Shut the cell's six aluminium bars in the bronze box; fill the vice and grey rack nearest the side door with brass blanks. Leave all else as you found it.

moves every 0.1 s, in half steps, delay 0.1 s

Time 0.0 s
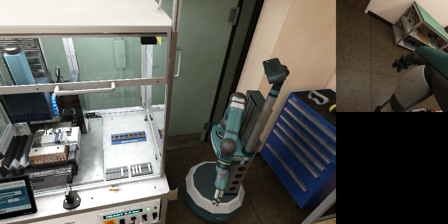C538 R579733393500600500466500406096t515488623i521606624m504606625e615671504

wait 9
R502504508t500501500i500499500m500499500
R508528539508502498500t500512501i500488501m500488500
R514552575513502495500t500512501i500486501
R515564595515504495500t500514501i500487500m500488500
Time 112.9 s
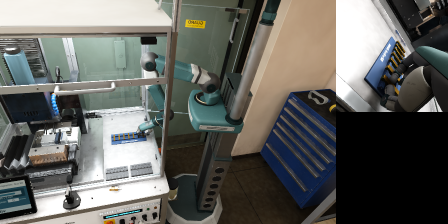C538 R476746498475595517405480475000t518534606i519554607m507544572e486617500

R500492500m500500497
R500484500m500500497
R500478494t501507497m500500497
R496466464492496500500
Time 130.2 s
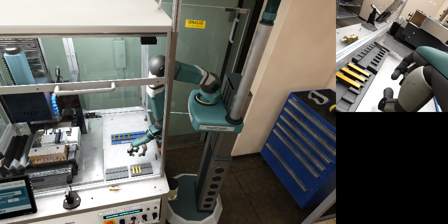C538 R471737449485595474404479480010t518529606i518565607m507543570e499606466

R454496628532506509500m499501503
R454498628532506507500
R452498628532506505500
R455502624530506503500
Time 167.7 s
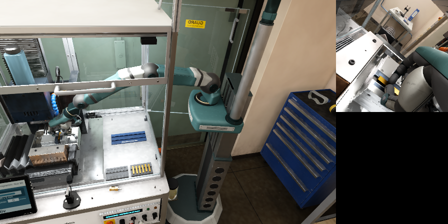C538 R375701443489599493403487478000t518535606i519553608m507545563e487622479

Rt500502499i500499499
R500500500t500499500i500501500
R500498500t500496501i499503500
R500494500t500494501i499506500
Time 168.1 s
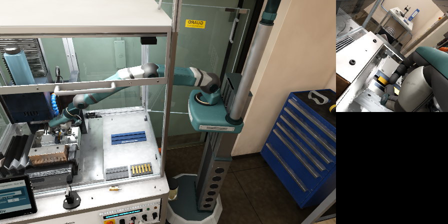C538 R375701443489599493403487478000t518534606i519554608m507545563e487622479

R500490500t500495500i499510500m500499505
R506486504t500498499m500499506
R539484516m500500506
R575480529500502500500m499500506
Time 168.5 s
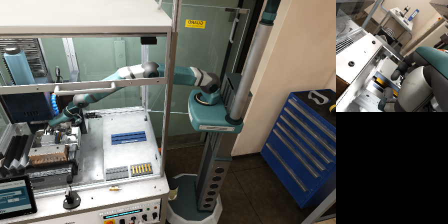C538 R375700443489599493403487478010t518529607i518563608m507544567e488620479

R600476542m499499505
R606476545498504496500
R606478553498510492500m500500502
R607476563495514488500
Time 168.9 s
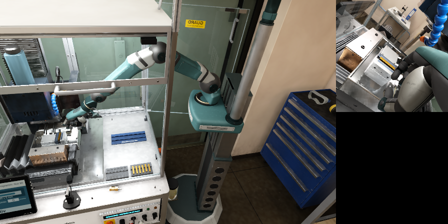C538 R397695452489599492403487481010t518529606i518565608m506543573e498597483

R609472575493518484500
R610472581493522480500
R610472581493524480500
R610472581493526480500
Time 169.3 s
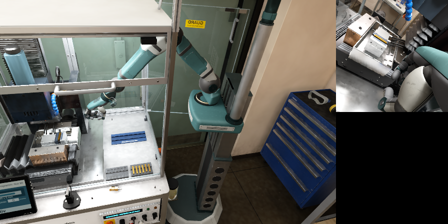C538 R420689467497599488400497495010t518529606i518565608m506543574e511580490

R610470583493528480500
R612470585493530480500
R610472585493532482500
R610472585493534482500
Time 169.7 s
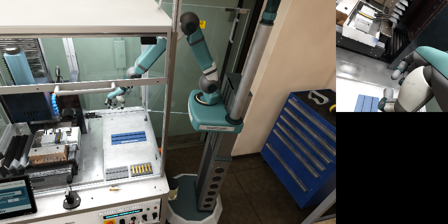C538 R444683484506598482402509516010t518529606i518565608m506543574e528567497

R610472585491536482500
R612472587491538482500
R612472589491542482500
R606474583493540482500
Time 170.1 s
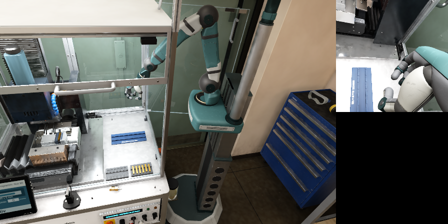C538 R467677501511596473411521541010t518529606i518565608m506543574e549560502

R566482555495526488500
R525494525
hold
R498500508
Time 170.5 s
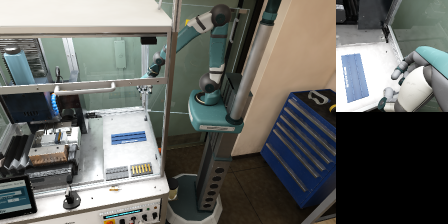C538 R479674509512594468420528553010t518529606i518565608m506543574e563558502

R500498506
B496500499
B489500499
B482500500
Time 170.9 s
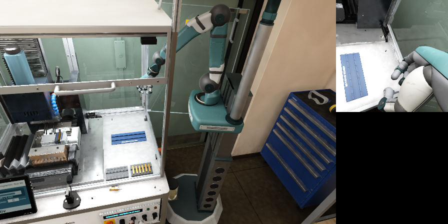C538 R480674510512594469420528553010t518529606i518565608m506543574e563558502

B474500501
B466500501
B459500500
B453500500
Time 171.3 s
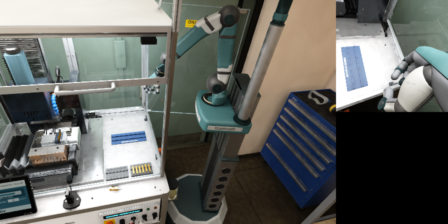C538 R492674510512594469420528553010t518529606i518565608m506543574e573558502

B448500500
B443500500
B438500500
B434500500
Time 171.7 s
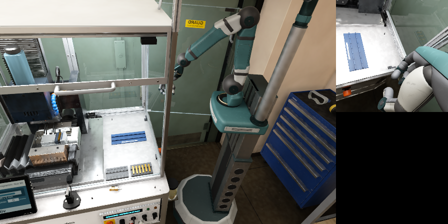C538 R515674510512594469420528553010t518529606i518565608m506543574e595558502

B430500500
B428500500
B427500500
B427500500
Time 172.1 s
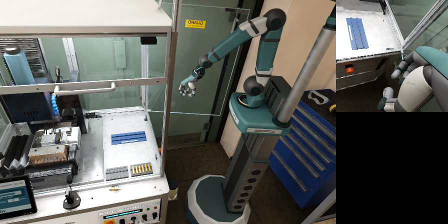C538 R545674510512594469420528553010t518529606i518565608m506543574e624558502

B428500500
B429500499
B430500499
B433500500
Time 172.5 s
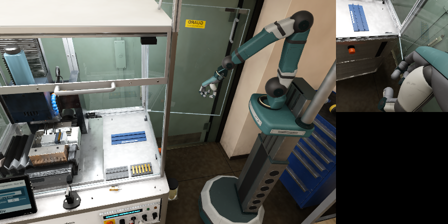C538 R576674510512594469420528553010t518529606i518565608m506543574e655558502

B438500500
B442500500
B447500500
B453500500
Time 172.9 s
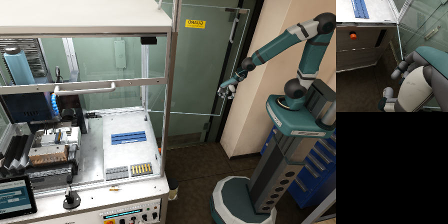C538 R602674510512594469420528553010t518529606i518565608m506543574e683558502

B459500499
B466500499
B473500500
B481500500
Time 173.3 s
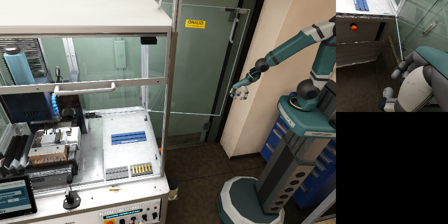C538 R619674510512594469420528554010t518529606i518565608m506543574e701558502

B489500500
hold
hold
hold
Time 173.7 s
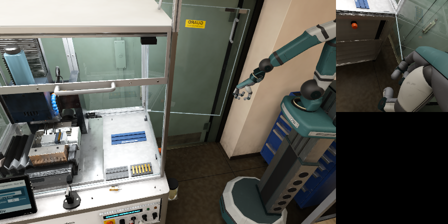C538 R623674510512594469420528554010t518529606i518565608m506543574e706558502

hold
hold
hold
hold
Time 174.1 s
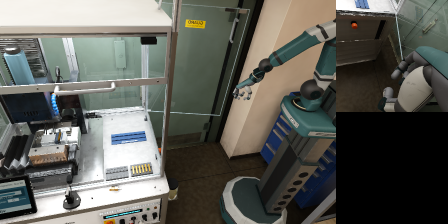C538 R623674510512594469420528554010t518529606i518565608m506543574e706558502

R506500548498522500500t499505500i500495500
R517498597494544502500
R528498619494554502500t500504500i501495500
R536498624494554502500i501495500
